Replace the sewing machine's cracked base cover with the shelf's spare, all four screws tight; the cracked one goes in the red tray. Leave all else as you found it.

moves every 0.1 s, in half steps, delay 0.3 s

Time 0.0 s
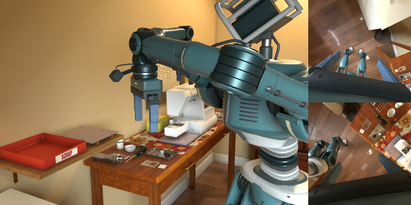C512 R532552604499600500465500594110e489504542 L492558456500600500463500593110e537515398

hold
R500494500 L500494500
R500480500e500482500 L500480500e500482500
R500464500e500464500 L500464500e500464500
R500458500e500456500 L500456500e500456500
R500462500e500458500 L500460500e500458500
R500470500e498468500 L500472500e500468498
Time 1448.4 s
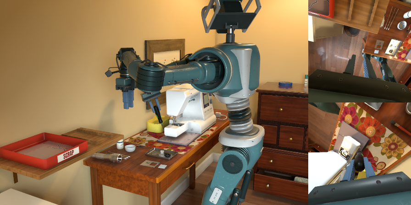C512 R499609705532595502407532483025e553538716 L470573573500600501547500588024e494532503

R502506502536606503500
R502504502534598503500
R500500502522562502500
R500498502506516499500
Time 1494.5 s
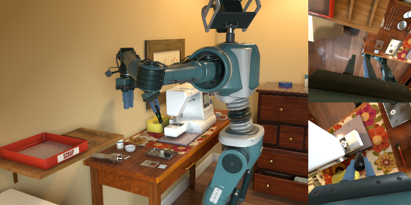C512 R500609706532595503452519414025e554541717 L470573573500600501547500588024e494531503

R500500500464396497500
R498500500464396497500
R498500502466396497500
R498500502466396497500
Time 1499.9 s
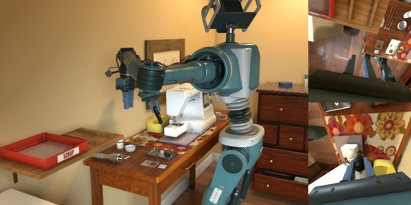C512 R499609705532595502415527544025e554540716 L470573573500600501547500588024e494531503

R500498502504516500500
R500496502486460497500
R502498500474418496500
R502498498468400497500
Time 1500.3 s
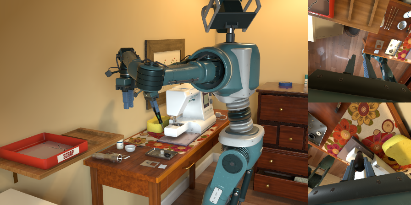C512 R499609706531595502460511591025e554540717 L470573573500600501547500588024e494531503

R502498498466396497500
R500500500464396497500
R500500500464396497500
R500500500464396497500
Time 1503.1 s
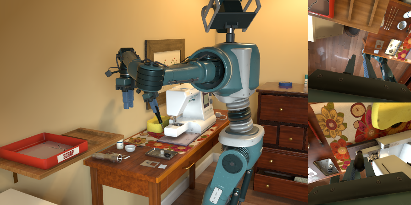C512 R499609706531595502524490596025e554543716 L470573573500600501547500588024e494531503

R502504500500500500500
hold
hold
R500504502514544501500e500494500
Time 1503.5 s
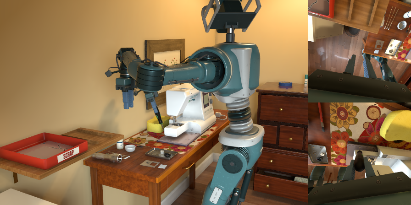C512 R499609706532595503506495600025e554543716 L470573573500600501547500588024e494531503

R500506502530588503500
R502506502536604503500
R502504502536606503500
R502504502536606503500
R504504502536606503500
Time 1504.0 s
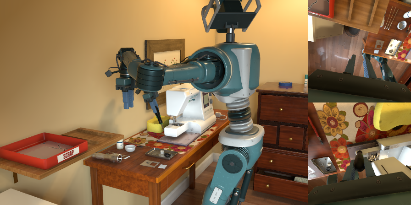C512 R499609706532595503554480582025e554542716 L470573573500600501547500588024e494531503

R504504502537606505500
R504504502536606503500
R504506502536606503500
R504506500536604503500
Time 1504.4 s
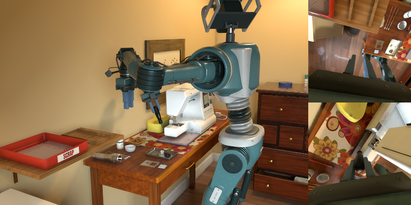C512 R499609706532595502594468513025e554542716 L470573573500600501547500588024e494531503

R504504500536604503500
R504504500536606503500
R504506502536606503500
R502506500536606503500
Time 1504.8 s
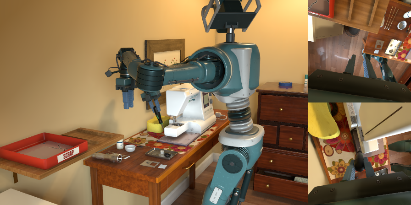C512 R500609706532595503573477436025e554542717 L470573573500600501547500588024e494531503

R502506500536606503500e498494500
R502506500536606503500
R502506500536604503500
R502506500536604503500
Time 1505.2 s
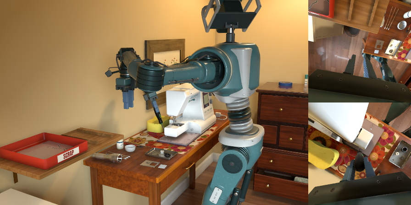C512 R500609706532595502505501400025e554541717 L470573573500600501547500588024e494531503

R502506500536606503500
R502506500536606503500
R502506500536604503500
R500506502536604503500
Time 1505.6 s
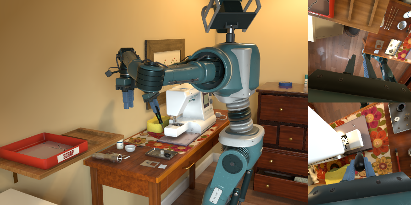C512 R500609705532595502433524429025e554541717 L470573573500600501547500588024e494531503

R500506502536606503500
R500506502536606503500
R500506502536604503500
R500506502536604503500
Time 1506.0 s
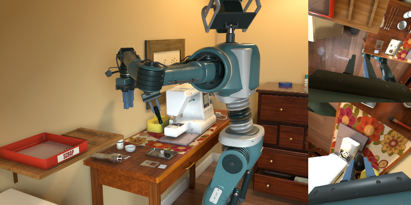C512 R499609705532595502405531505025e554541716 L470573573500600501547500588024e494531503

R502506502536606503500
R502506504534598503500
R502502504520562502500
R502498502506516499500
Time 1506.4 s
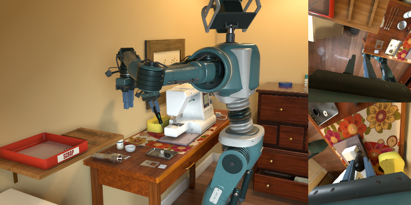C512 R499609705532595503431521569025e554541716 L470573573500600501547500588024e494531503

R502498500488460499500
R502498500472418497500
R500498500465400495500
R502498500465396495500
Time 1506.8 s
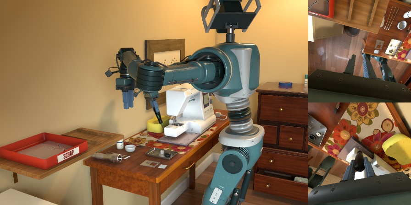C512 R499609705531595503449514585025e554541717 L470573573500600501547500588024e494531503

R502498500466396497500
R500500500466396497500
R500500500464396497500
R502498500464396497500
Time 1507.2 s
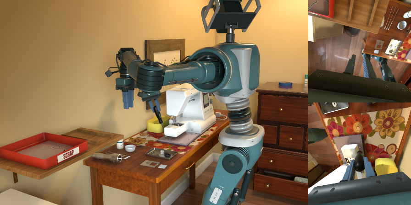C512 R500609706532595503407531520025e554541717 L470573573500600501547500588024e494531503

R502498500464398499500
R500500500464398499500
R500500500464396497500e500494500
R500500502466396497500
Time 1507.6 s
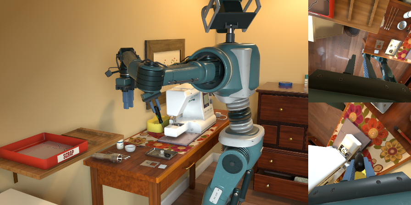C512 R500609706531595502423527442025e555541717 L470573573500600501547500588024e494531503

R500498502466396497500
R500500502464396497500
R500500502464396497500
R500500502466396497500
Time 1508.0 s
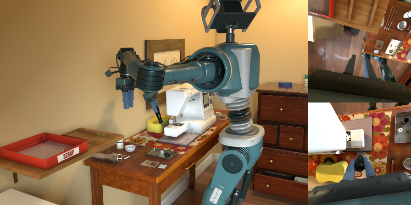C512 R500609706532595502489506401025e555541717 L470573573500600501547500588024e494531503

R498500500466396497500
R498500500464396497500
R498500500464396497500
R498500502464396497500
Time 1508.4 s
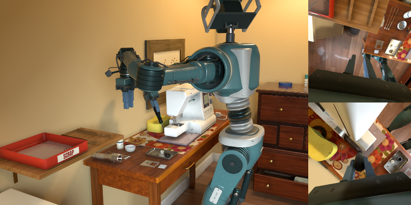C512 R500609706532595503562481424025e555541717 L470573573500600501547500588024e494531503

R498500500466396497500
R498500500466396497500
R500500498464396497500
R500500498464396497500
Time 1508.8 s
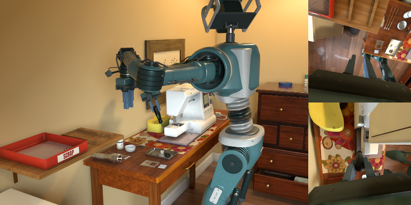C512 R499609706532595502595469496025e554542717 L470573573500600501547500588024e494531503

R498500498464396497500
R498500498466396497500
R498500498466396497500
R500500498468402497500
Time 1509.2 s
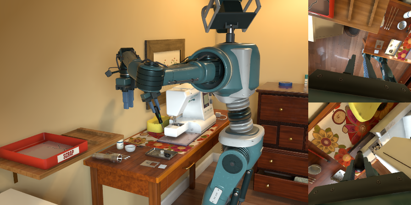C512 R499609706532595502566476571025e554542716 L470573573500600501547500588024e494531503

R502504500478438498500
R502506500
hold
R502504500
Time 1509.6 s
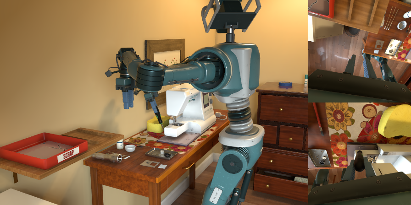C512 R499609706532595503508495600025e554543716 L470573573500600501547500588024e494531503

hold
hold
R502506502514544501500
R502506502530588503500
R502506502536604503500
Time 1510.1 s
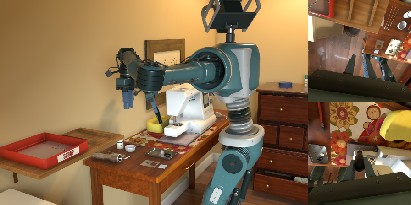C512 R499609706532595502506495600025e554543716 L470573573500600501547500588024e494531503

R502504502536606503500
R502504502536606503500e502494502
R504504502536606503500
R504504502536606503500
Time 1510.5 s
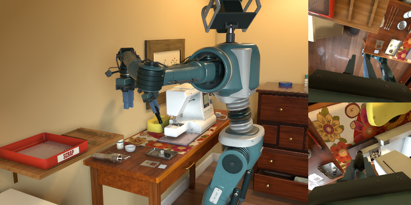C512 R499609706532595503569475568025e554543716 L470573573500600501547500588024e494531503

R504504502536606503500
R504504502536606503500
R504504500536606503500
R504504500536606503500
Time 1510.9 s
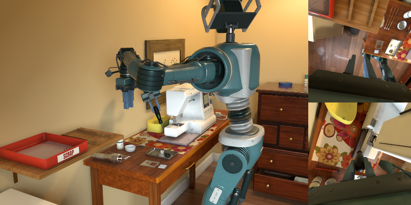C512 R499609706532595502595469492025e554542717 L470573573500600501547500588024e494531503

R502506500536606503500
R502506500536606503500
R502506500536604503500
R504504500536604503500
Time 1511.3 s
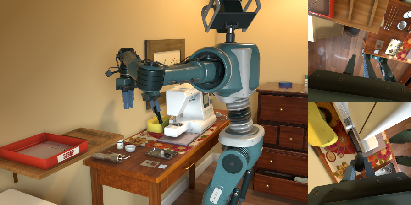C512 R500609706532595502559482421025e555542717 L470573573500600501547500588024e494531503

R504504500536606503500
R502506500536606503500
R502506500536606503500
R502506500536606503500e498494500
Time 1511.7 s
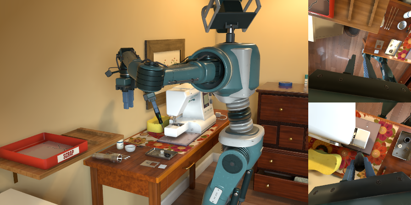C512 R500609706531595503485508401025e555542717 L470573573500600501547500588024e494531503

R502506502536606503500
R500506500536604503500
R500506500536604503500
R500506502536606503500
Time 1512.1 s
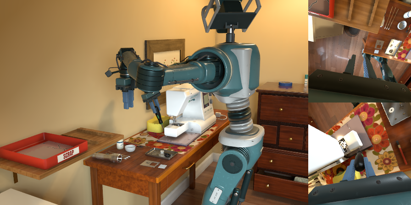C512 R500609705531595502421528446025e554541717 L470573573500600501547500588024e494531503

R500506502534606503500
R500506502536606503500
R500506502536606503500
R502506502536606503500
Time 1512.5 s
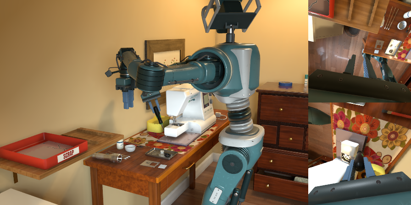C512 R499609705531595502408530525025e554541716 L470573573500600501547500588024e494531503

R502504502532598503500
R502502502520562502500
R500498502506516499500
R500498502488460497500
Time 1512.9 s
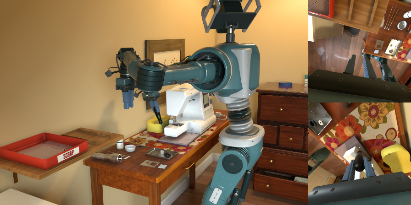C512 R499610705531595503446516583025e554541716 L470573573500600501547500588024e494531503

R502498500472418497500
R502498500466400497500
R502498500466396497500
R502500500466396497500
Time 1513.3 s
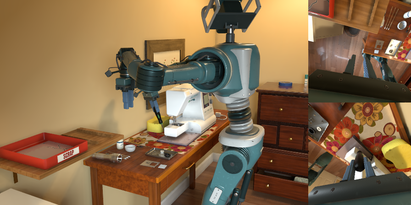C512 R499609706531595502435520573025e554541717 L470573573500600501547500588024e494531503

R502500500466396497500
R500500500464396497500
R500500500464396497500
R500500500464396497500
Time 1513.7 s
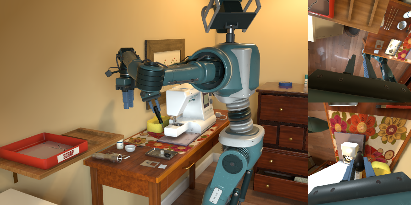C512 R500609705532595503406531510025e554541717 L470573573500600501547500588024e494531503

R502498500464396497500
R502498500464396497500
R500500502466396499500
R500500502466396499500
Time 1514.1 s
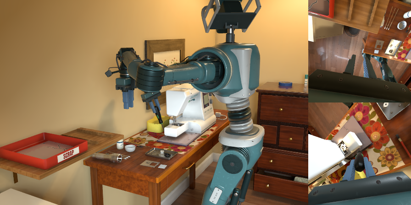C512 R500609706532595502437523426025e554542717 L470573573500600501547500588024e494531503

R500500502464396497500
R500500502464396497500
R498500500466396497500
R498500500466396497500
